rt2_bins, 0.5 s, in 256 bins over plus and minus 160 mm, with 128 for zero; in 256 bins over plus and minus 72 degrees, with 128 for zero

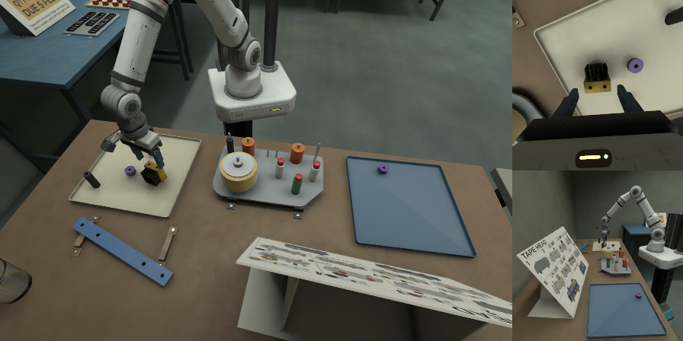R 402 -375 98, 0 0 -100, -63 -78 0, 71. Base. Camera 980 -186 721, -59 16 -79, 24 97 2

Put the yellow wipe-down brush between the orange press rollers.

0 128 128 108 128 128 128 91 128 128 128
